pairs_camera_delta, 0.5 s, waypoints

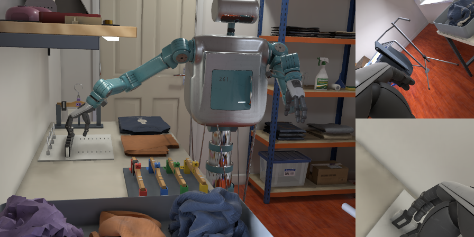R -430 65 1689, -5 98 19, -97 0 -22, 34, tips 15 22 124, 23 71 126, 7 71 125. L 437 -9 1474, -4 98 21, -15 -21 96, 96, tips 15 12 123, 21 -106 124, 4 -106 125. Base. Camera 548, 4 -98 -21

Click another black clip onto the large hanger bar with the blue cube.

R: position x=-81 y=-32 z=+175 rotation rx=+0.4 ry=+0.9 rz=+0.1 grip=-1 thumb thumb_x=+0 thumb_y=-1 thumb_z=+0 index index_x=+0 index_y=+0 index_z=+0 middle middle_x=+0 middle_y=+0 middle_z=+0 | L: position x=+0 y=+0 z=+0 | base forward=+0 left=+0 turn_left=+0.0
